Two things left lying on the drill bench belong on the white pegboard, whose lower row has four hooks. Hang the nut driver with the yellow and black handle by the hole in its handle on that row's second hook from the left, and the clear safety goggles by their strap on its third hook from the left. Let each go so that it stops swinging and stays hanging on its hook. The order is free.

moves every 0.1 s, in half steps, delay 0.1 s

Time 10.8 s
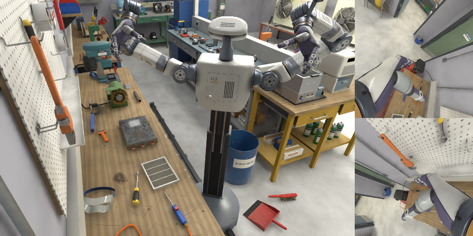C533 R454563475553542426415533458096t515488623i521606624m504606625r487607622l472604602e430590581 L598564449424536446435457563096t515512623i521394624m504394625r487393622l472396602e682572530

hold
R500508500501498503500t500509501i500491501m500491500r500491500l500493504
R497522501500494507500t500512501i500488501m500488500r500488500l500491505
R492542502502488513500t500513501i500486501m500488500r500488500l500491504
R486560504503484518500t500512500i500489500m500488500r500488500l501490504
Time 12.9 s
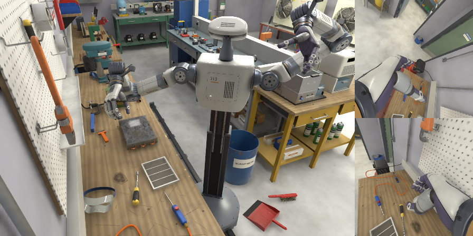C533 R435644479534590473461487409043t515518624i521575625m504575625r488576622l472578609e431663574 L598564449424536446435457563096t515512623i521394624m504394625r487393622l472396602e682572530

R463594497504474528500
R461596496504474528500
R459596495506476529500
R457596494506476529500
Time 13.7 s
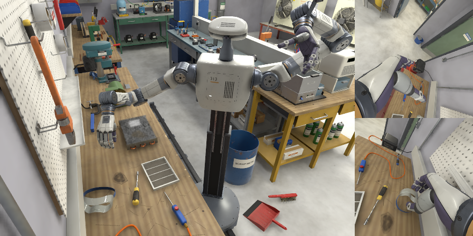C533 R416685477502599487502487401043t515518624i521575625m504575625r488576622l472578609e437671578 L598564449424536446435457563096t515512623i521394624m504394625r487393622l472396602e682572530

R451596492503476530500
R451596492504474528500
R451596492504476528500
R453596493504478528500
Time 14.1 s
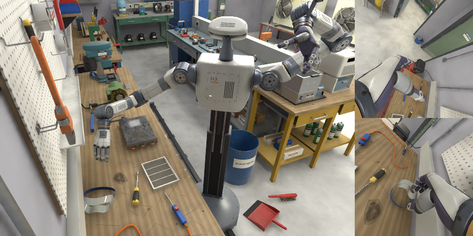C533 R405705476484598490522493403043t515518624i521575625m504575625r488576622l472578609e438673576 L598564449424536446435457563096t515512623i521394624m504394625r487393622l472396602e682572530

R457600494503480523500
R458598492503486515500
R467590493502494508500
R475580492500498504500
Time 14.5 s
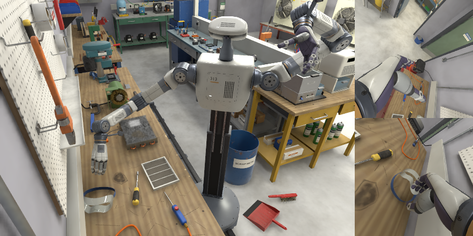C533 R396726474472595489534500406043t515518624i521575625m504575625r488576622l472578609e440678569 L598564449424536446435457563096t515512623i521394624m504394625r487393622l472396602e682572530

R483554493
R490534497
R497514498
R500504500
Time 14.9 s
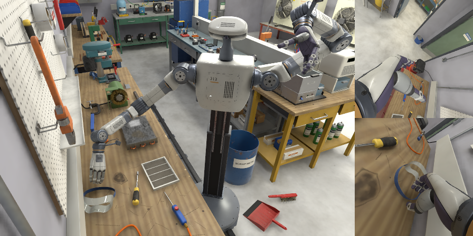C533 R393737473471595489535500406043t515518624i521575625m504575625r488576622l472578609e442680565 L598564449424536446435457563096t515512623i521394624m504394625r487393622l472396602e682572530

hold
hold
R497504498500496500500t500505500i500495500m500495500r500495500l500495500
R491508495500492500500
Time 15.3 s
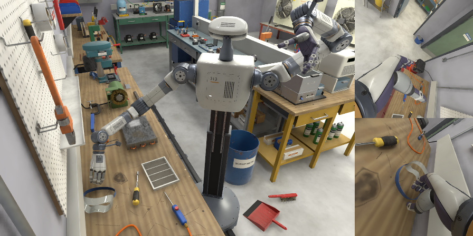C533 R392737473471595489536500407041t515519624i521575625m504574625r488575622l472577609e442680565 L598564449424536446435457563096t515512623i521394624m504394625r487393622l472396602e682572530

R485516489500486500500i500495500m500495500r500495500l500495500
R480526486502482501500t500504500i500495500m500495500r500495500l500495500
R477536484502482501500i500495500m500495500r500495500l500495500
R479542485501484498500t500504500i500495500m500495500r500495500l500495500
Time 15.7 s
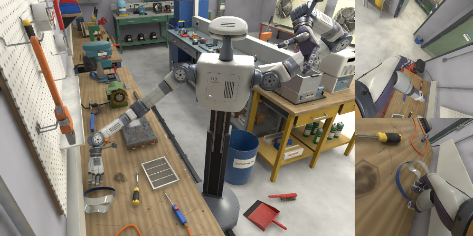C533 R389742470472595486546500411029t515524624i521568625m504567625r488568622l472570609e441680556 L598564449424536446435457563096t515512623i521394624m504394625r487393622l472396602e682572530

R484540488500488500500t500504500i500495500m500495500r500495500l500495500
R489536491t500504500i500495500m500495500r500495500l500495500
R493526496t500504500i500495500m500495500r500495500l500495500
R497516498t500504500i500495500m500495500r500494500l500495500
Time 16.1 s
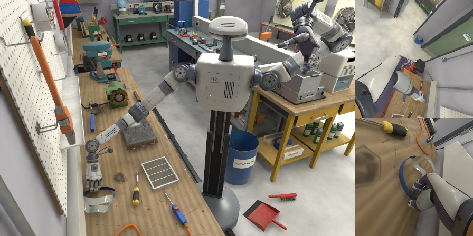C533 R386749468473595484551500414018t515528624i521562626m504561625r488562622l472564609e442679545 L598564449424536446435457563096t515512623i521394624m504394625r487393622l472396602e682572530

R498508499t500504500i500495500m500495500r500494500l500495500
Rt500504500i500494500m500495500r500494500l500495500
Rt500505500i500494500m500495500r500494500l500495500
Rt499505500i500494500m500495500r500494500l500495500
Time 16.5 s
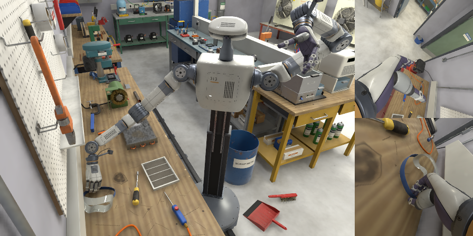C533 R386751468473595485551500414007t516533624i521555626m504555625r488555622l472558609e442679544 L598564449424536446435457563096t515512623i521394624m504394625r487393622l472396602e682572530

Rt499505500i500495500m500495500l500495500
Rt500507498i500495498m500498499r500498499l500493500
Rt503524490i499487494m500495497r501495498
Rt505538479i498479489m501492495r501493497
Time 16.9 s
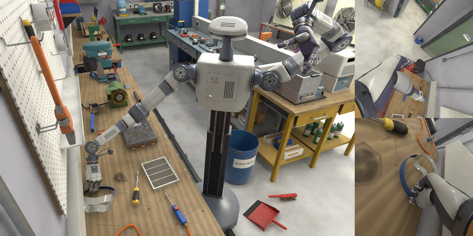C533 R386750468473595485551501414001t515536624i521553626m504551625r487553622l472551609e442679544 L598564449424536446435457563096t515512623i521394624m504394625r487393622l472396602e682572530

Rt506541475i498476487m501491494r501493497
Rt505541476i497474486m501490494l501499500
Ri498473486r501493497
Rt504539477
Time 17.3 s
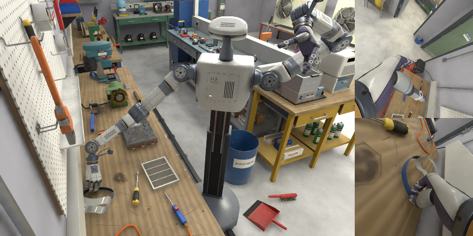C533 R386750468473595485551500414000t517539623i521553626m506550624r487551622l473549609e442679544 L598564449424536446435457563096t515512623i521394624m504394625r487393622l472396602e682572530

R500498500
R502494501
R503484502
R506468506
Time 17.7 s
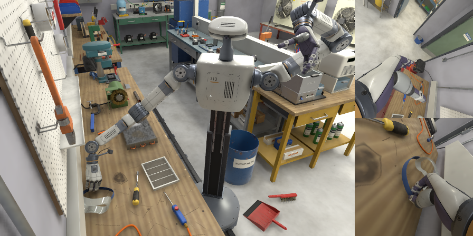C533 R386749468473595485551500414000t517539623i521554626m507550624r487551622l473549609e442679546 L598564449424536446435457563096t515512623i521394624m504394625r487393622l472396602e682572530

R512450507
R522432510i498471485
R534422513
R554430522
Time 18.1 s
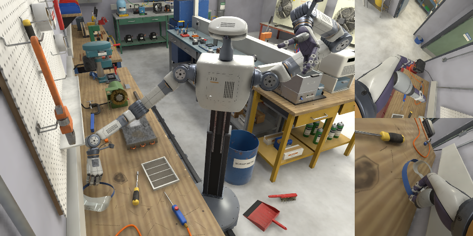C533 R390737470473595485551501414000t518539623i521553626m507550624r487552622l473549609e440678558 L598564449424536446435457563096t515512623i521394624m504394625r487393622l472396602e682572530

R574444527i498472485m498489494r502492496
R589458533
R591466534
R593468535t502539477m500490494r501494497
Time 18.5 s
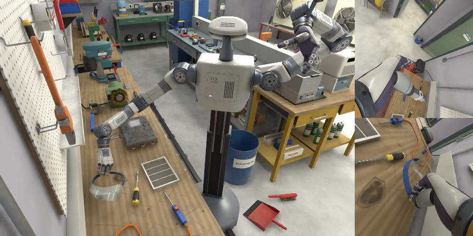C533 R407727477472595485551501414000t518539623i521553626m505550624r488550621l473549609e441677576 L598564449424536446435457563096t515512623i521394624m504394625r487393622l472396602e682572530

R592468533
R594468534
R591468534
R583470532
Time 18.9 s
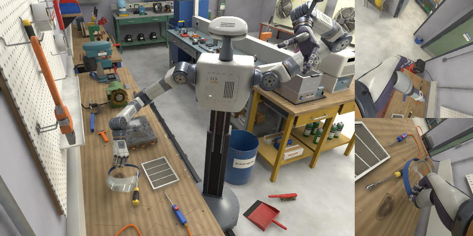C533 R427720484473595485550501414000t518539623i521553626m505550624r488550621l473549609e445676590 L598564449424536446435457563096t515512623i521394624m504394625r487393622l472396602e682572530

R570474527
R550482517t501538477r500495498
R529490510
R512496503
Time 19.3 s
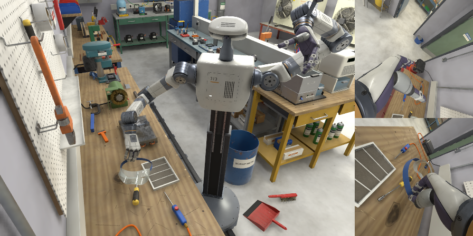C533 R438716489473595485551501414000t518539623i521553626m505550624r488551621l473549609e449676595 L598564449424536446435457563096t515512623i521394624m504394625r487393622l472396602e682572530

hold
hold
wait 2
Rt500538478r501494497 B501501495
B503502486
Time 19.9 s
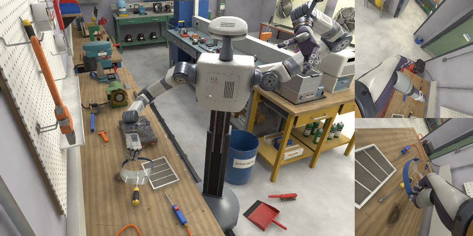C533 R438716489473595485551501414000t518539623i521553626m505550624r487551621l473549609e449676596 L598564449424536446435457563096t515512623i521394624m504394625r487393622l472396602e682572529

B506504475
R500500500 B508506465
B510508456
B511510449
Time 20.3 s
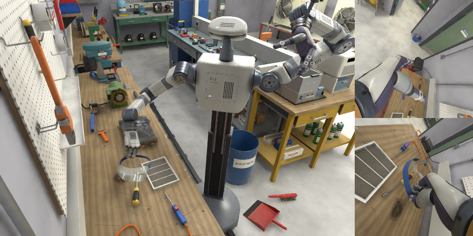C533 R434716497472595487543501410000t517539623i521553626m505550624r487550621l473549609e454676603 L590564444420536453441457568096t515512623i521394624m504394625r487393622l472396602e679572515

B513512441
B515513434
B515515427
Rt499538478 B515517424
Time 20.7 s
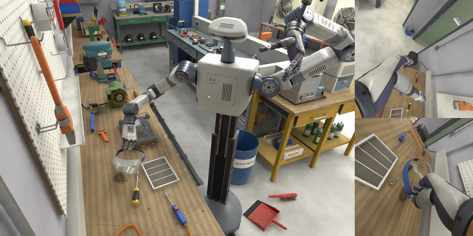C533 R428716514470595492526500404000t517539623i521553626m505550624r487550621l473549609e468676616 L571564434412536468454457578096t515512623i521394624m504394625r487393622l472396602e672572486

B515519421
B514521420
B513522418
B511522419
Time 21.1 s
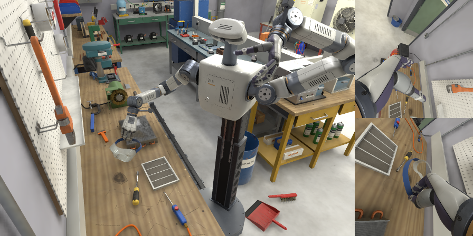C533 R426716539469595499503500400000t517539623i521553626m505550624r487550621l473549609e490676628 L547564427407536490474457586096t515512623i521394624m504394625r487393622l472396602e657572453

B509522421
B508521424
B507520430
Rt498538478 B504518436
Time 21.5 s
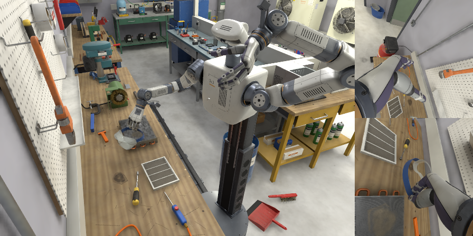C533 R433716563470595507480500402000t517539623i521553626m505550624r487550621l473549609e516676636 L525564426407536511494457590096t515512623i521394624m504394625r487393622l472396602e638572427

B503516442
B502514450
B501512458
B501509467
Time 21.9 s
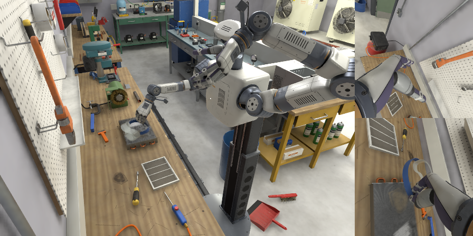C533 R443716580471595512464500407000t517539623i521553626m505550624r487551621l473549609e535676638 L510564429411536527509457590096t515512623i521394624m504394625r487393622l472396602e624572413

B500506477
B500503487
hold
hold
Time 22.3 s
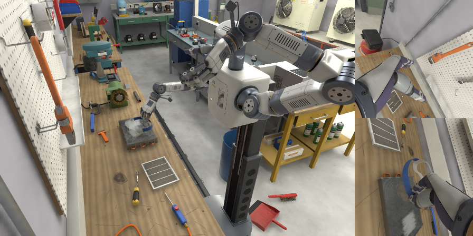C533 R447716585472595513458500409000t517539623i521553626m505550624r487551621l473549609e540676638 L505564431412536532515457589096t515512623i521394624m504394625r487393622l472396602e619572410

Rt497538478i497472484
hold
hold
R496492500498502499500
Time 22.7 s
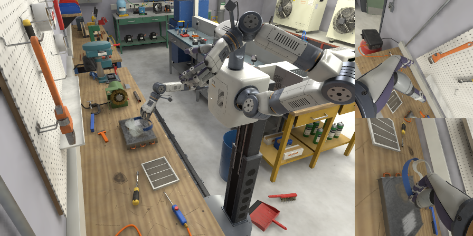C533 R447716585472595513458501409000t517538624i521552626m505550624r487551622l473549609e540676638 L505564432412536532515457589096t515512623i521394624m504394625r487393622l472396602e620572410

R487480499494506499500i497473485r502493497
R475462499488512497500
R466448499482516494500
R455434497477520491500
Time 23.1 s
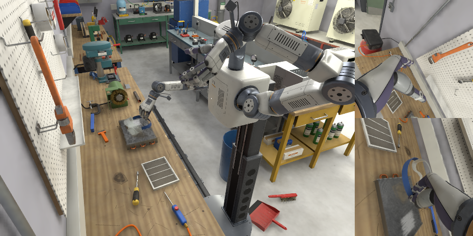C533 R443710585474596509453496412000t516538624i521552626m505550624r488551622l473549609e536676638 L505564432412536532515457589096t515512623i521394624m504394625r487393622l472396602e620572410

R449424496476524490500
R446418497474524489500
R447418495473524491500
R446418497473526491500
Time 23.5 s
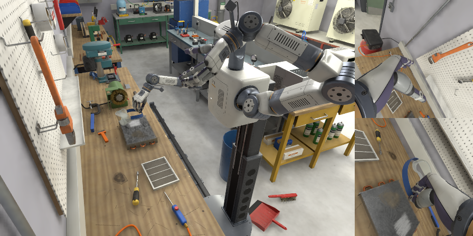C533 R433695584483598496438486423000t516538624i521552626m505550624r488551622l473549609e524674638 L505564432412536532515457589096t515512623i521394624m504394625r487393622l472396602e620572410

R448420498473526491500
R450422499473526491500
R453426498473524491500
R455430497475524492500
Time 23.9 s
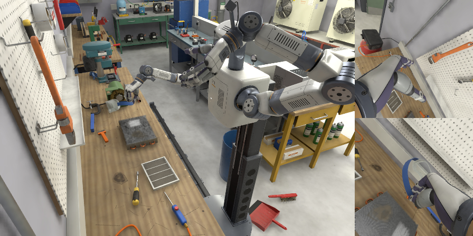C533 R423678583487597479424477439000t516538624i521552626m505550624r488551622l473549609e514670637 L505564432412536532515457589096t515512623i521394624m504394625r487393622l472396602e620572410

R455432497475526492500
R460436497473526491500t496538479r501494497
R462440498473524491500
R463446499474524489500
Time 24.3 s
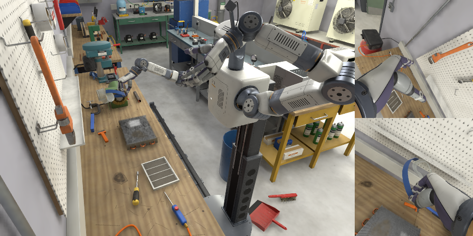C533 R414664581489592463413473459000t516538624i521552626m505550624r488551621l473549609e506666635 L505564432412536532515457589096t515512623i521394624m504394625r487393622l472396602e620572410

R466448499474526489500
R469452498475526492500
R470454499475526492500
R472458500473524491500
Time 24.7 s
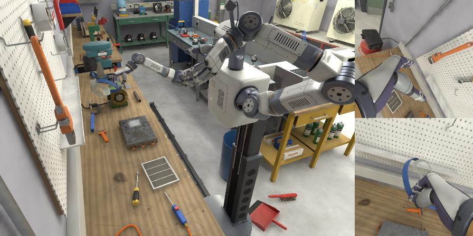C533 R407653580488585448405474481000t516538624i521552626m505550624r488551621l473549609e500664633 L505564432412536532515457589096t515512623i521394624m504394625r487393622l472396602e620572410

R477460500473524491500
R478464499473526491500t497538478r500495498
R479466500476526490500
R479468500476526490500
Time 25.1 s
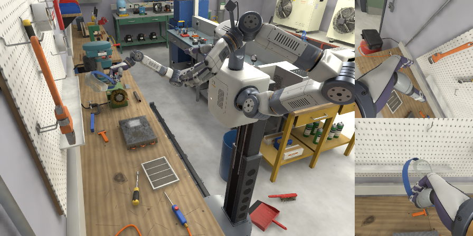C533 R401645580483574435402480503000t516538624i521552626m505550624r488551621l473549609e497663631 L505564432412536532515457589096t515512623i521394624m504394625r487393622l472396602e620572410

R479468500475526492500
R480468498473524491500
R480468498473524491500
R480468498476526490500
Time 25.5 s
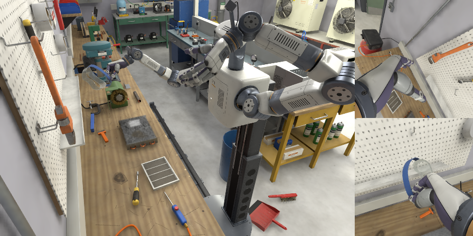C533 R397637579476563426403490523000t516538624i521552626m505550624r487551621l473549609e493663628 L505564432412536532515457589096t515512623i521394624m504394625r487393622l472396602e620572410

R480468498476526490500
R480468498473524491500
R480468498473524491500
R480468498476526490500t496538478i497472484r501494497
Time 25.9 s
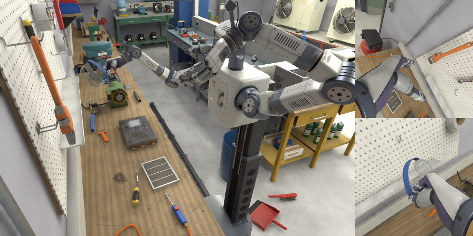C533 R392630579466550420409503541000t516538624i521552626m505550624r487551621l473549609e489663625 L505564432412536532515457589096t515512623i521394624m504394625r487393622l472396602e620572410

R480468498476526490500
R481468496474524489500
R481468496474524489500
R481468496475526492500
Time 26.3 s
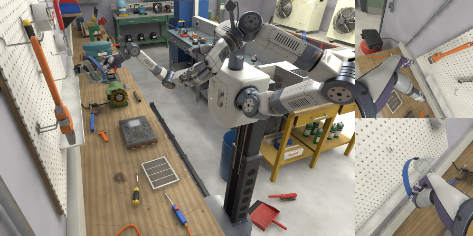C533 R388623578454538419419519555000t516538624i521552626m505550624r487551621l473549609e484661620 L505564432412536532515457589096t515512623i521394624m504394625r487393622l472396602e620572410

R481468496475526492500
R481468496474524489500
R481468496474524489500
R480468495476526490500
